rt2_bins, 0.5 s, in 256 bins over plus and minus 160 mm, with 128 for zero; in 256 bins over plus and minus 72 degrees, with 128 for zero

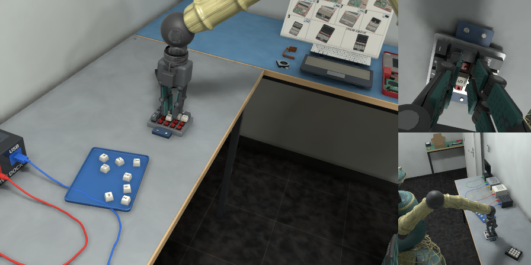R 807 -212 53, 0 0 -100, -99 -12 0, 20. Camera 339 600 670, 34 -73 -60, -87 -48 10

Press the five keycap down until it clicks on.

0 114 152 129 128 128 128 210
